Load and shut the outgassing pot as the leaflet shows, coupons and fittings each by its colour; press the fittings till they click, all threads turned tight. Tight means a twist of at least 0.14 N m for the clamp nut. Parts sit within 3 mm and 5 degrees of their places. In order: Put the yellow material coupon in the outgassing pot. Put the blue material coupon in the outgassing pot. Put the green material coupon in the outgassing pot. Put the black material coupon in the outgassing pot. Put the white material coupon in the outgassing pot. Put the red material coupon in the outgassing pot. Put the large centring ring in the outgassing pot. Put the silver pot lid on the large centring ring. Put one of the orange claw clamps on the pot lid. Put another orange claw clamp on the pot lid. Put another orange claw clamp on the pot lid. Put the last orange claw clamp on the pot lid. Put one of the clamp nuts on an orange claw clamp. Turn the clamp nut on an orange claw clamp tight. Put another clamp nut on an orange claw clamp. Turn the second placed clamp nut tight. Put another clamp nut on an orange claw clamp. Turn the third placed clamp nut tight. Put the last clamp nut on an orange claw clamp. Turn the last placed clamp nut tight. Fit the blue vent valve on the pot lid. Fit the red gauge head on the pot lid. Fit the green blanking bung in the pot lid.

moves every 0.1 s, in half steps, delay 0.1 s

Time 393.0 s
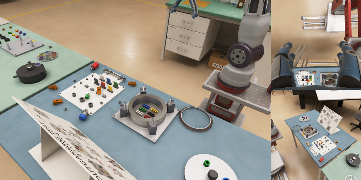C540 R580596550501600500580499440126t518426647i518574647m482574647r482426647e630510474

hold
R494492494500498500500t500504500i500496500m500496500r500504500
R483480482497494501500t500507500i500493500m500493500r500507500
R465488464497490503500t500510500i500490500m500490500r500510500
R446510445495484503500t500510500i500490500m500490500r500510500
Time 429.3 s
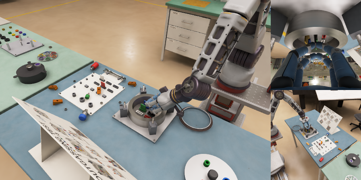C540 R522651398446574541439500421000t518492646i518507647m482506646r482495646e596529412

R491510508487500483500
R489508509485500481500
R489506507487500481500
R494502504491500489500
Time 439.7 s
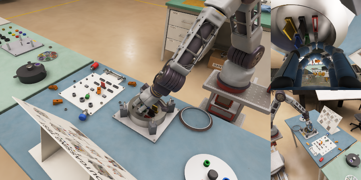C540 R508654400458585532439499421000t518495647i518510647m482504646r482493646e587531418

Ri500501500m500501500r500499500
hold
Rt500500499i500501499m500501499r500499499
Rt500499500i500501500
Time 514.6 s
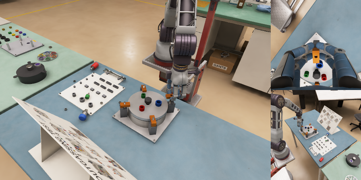C540 R548642406504600503516503401000t518492641i518504640m482515645r482485646e552518476

R500514500t500517490i500476484m500460474r500540474
R500518500t500511494i500484491m500468482r500533482
R500518500t500504498i500493497m500476489r500524489
R500518500t500497501i500502501m500485494r500515494
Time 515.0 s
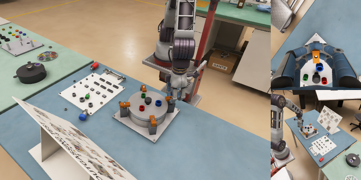C540 R549645406504600503516503401000t518493641i518503640m482515645r482485645e552519474

R499514502t500491503i500511504m500495498r500505498
R500510500t500490503i500513505m500497499r500503499
Rt500497501i500504502m500490497r500510497
Rt500514494i500482491m500474487r500526487
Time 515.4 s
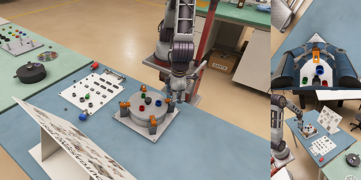C540 R549648406504600503516503401013t518484644i518513644m482516646r482484646e552520472

R500500500t500527486i500465477m500460474r500540474
Rt500525485i500467476m500457470r500543470
Rt500516491i500478485m500461476r500539476
Rt500509494i500486492m500469483r500531483
Rt500504498i500494497m500477489r500524489
Rt500501499i500498499m500480491r500520491
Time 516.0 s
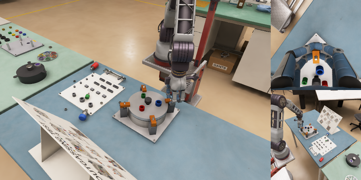C540 R549648406504600503516503401000t518493641i518503639m482515645r482485645e552520471

Rt500493502i500509503m500491496r500509496
Rt500484504i500520506m500503500r500497500
Rt500483505i500522507m500507502r500493501
Rt500489503m500507501r500493501
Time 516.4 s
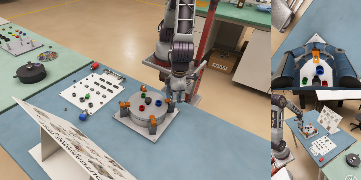C540 R549648406504600503516503401009t518485643i518511642m482516645r482484646e552520471

Rt500497501i500506502m500506501r500494501
Rm500502500r500498500
Rt500501500i500499500
Rt500501500
Rt500502500i500498500
hold
Rt500498502i500502501m500503501r500497501
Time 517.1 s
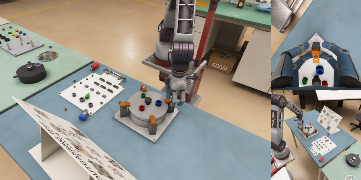C540 R549648406504600503516502401031t518477646i518524647m482523647r482478646e552520471

Rt500484505i500516504m500516504r500484504
Rt500466504i500534503m500534504r500465504
Rt500459500i500543499m500544500r500456500
Rt500465496i500535496m500536496r500464496
Rt500481495
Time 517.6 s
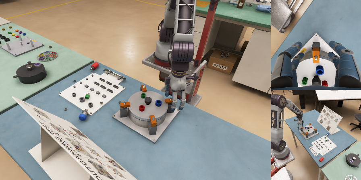C540 R549648406504600503516502401093t518445651i518554651m482554651r482446651e552520471

hold
hold
R500496500
R500476500
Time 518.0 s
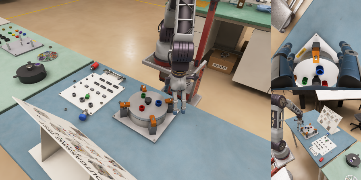C540 R549648406504600503516503401126t518426646i518573647m482574647r482427647e552520471

R500448500t500505501i500499500m500499500r500501500
R500420500500498500500t500508501i500495500m500495500r500505500
R501400498500496500500t500511501i500492500m500492500r500508500
R501386498500492500500t500510499i500490499m500490499r500510499
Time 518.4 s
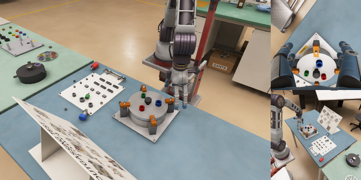C540 R548638406504600503516502401125t518430647i518571647m482572647r482428647e552517478

R499382497502488501500t500508499i500490499m500490499r500510499
R488384498502486501500t500506499i500490499m500490499r500510499
R472394497500484500500t500505500i500490500m500490500r500510500
R435432498500484500500t500505500i500490500m500489500r500511500
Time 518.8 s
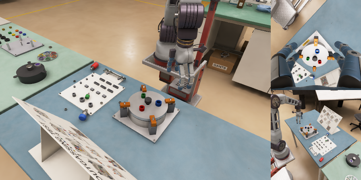C540 R548613405503600503524502403100t518442646i518558647m482559646r482441646e553512490

R402476498502484501500t500506500i500489500m500489500r500511500
R387514498501484503500t500507500i500489496m500488496r500512496
R387532500499484502500t500508500i500488491m500488491r500512491
R387544500499482502500t500508499i500489488m500489488r500511488
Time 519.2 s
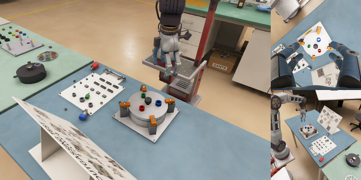C540 R529605405503600504536502407080t518449646i518545646m482545646r482455645e549513490

R387548498499480502500t500508495i500490488m500490488r500510488
R391550499499480502500t500508492i500490492m500490492r500510492
R391550499499480502500t500509489i500490496m500490496r500510496
R391548499497478503500t500509489i500490499m500490499r500510499
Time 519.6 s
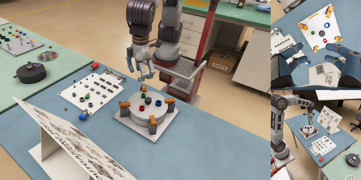C540 R505615405502600504549502413055t518460642i518531632m482530632r482470631e539516482

R391548499497478503500t500510492i500495500m500495500r500505500
R391548499499480502500t500508496i500495500m500495500r500505500
R391550499499480502500t500507499i500495500m500495500r500504500
R393550499497480501500t500505500m500496500r500504500
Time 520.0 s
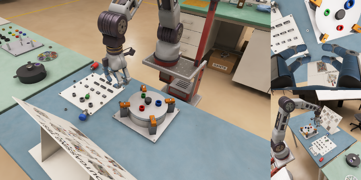C540 R481625404501600503562501422034t518472631i518522631m482522631r482478630e526523474

R393548499497480501500t500506500
R391548499499482502500t500505500
R391548499499484504500t500505500
R391548499497484503500t500502499i500495498m500495498r500505498
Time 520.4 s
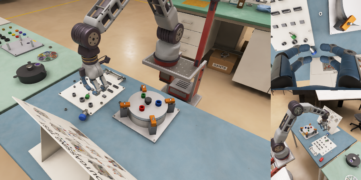C540 R457636404501600502573501432023t518479631i518518631m482518631r482482630e512533468

R393548499497484501500t500501500i500500499m500499500r500500501
R393552499499486502500t500501500i500501500m500501500r500499500
R397556501499486502500r500498501
R410566501499486502500
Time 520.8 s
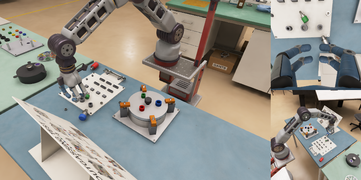C540 R434646403500600501581500441019t518482631i518517630m482516630r482483630e496547463

R429576500499488502500
R456572499
R481558500497498501500
R496532501
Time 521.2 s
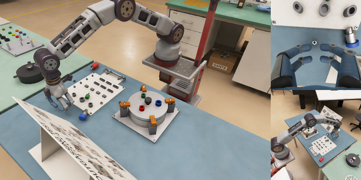C540 R418662403500600501585500448020t518482631i518518630m482518630r482482631e485564460

hold
hold
hold
R499510497500506500500
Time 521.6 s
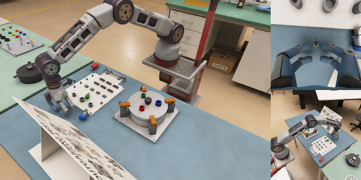C540 R417666403500600500586500448020t518482631i518518630m482518630r482482631e484566459

R499518497500514500500
R498520499
R500516500500504500500
R500516500
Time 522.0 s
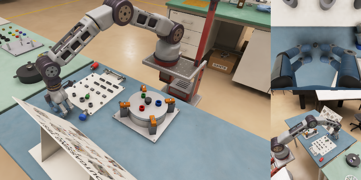C540 R417668403500600500582500443020t518482631i518518630m482518630r482482631e483567459

R500510500
hold
R500506500t500504500i500497500m500497500r500503500
Rt500505500i500496500m500495500r500505500
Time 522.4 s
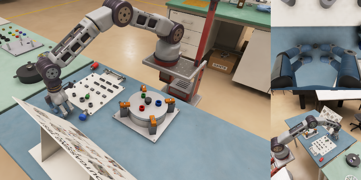C540 R417670403500600500582500442019t518483630i518518630m482518630r482483630e483568459

hold
Rt500503501i500496501m500496501r500504501
Rt500502501i500496501m500496501r500504501
Rt500497501i500501501m500496501r500504501
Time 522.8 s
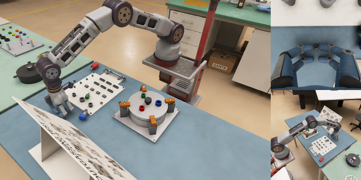C540 R417670403500600500582500442010t518488630i518514630m482513630r482488630e482568458

Rm500495500r500505500
Rm500495500r500505500
Rm500495500r500505500
Rt500501500i500499500m500499500r500501500
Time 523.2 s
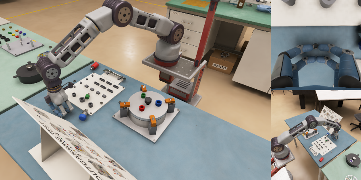C540 R417670403500600500582500442012t518486630i518514630m482508630r482493630e482568458

Rt500504499i500495498m500497498r500503498
Rt500505498i500493497m500495496r500505496
hold
Rt500504499m500495497r500505497
Rm500495498r500505498
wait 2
R508482501500496500500
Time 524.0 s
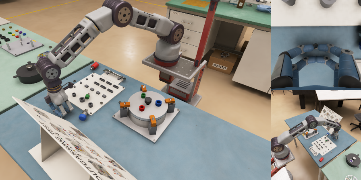C540 R417670403500600500582500442008t518488629i518512629m482506629r482494629e482569458

R520462498500492500500
R549450491500482500500
R580452486500472500500t500504498i500493497m500494497r500506497
R602452482500462500500
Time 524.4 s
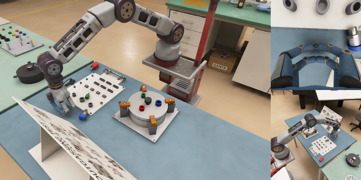C540 R422664402500600500586500449008t518488630i518512630m482506630r482494630e486562459

R613456481500454500500
R617458483500448500500
R619458483501444498500
R619460483501444498500
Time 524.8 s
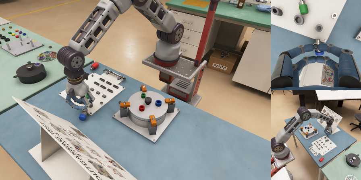C540 R446654399499600500598501480008t518488630i518512630m482506630r482494630e502545460

R619460483501444498500
R616458485501446498500
R614460484501452498500
R611464487500458500500
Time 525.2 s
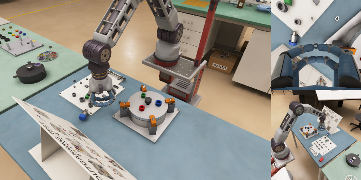C540 R472645395500600500598500522008t518488630i518512630m482506630r482494630e517534463

R600474488500464500500
R572498491501476498500
R540522494501488498500
R515522499501494498500
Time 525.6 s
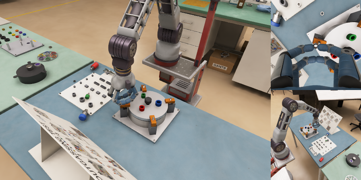C540 R493640393499600500589501546008t518488630i518512630m482506630r482494630e528528465

hold
hold
R500500500
hold
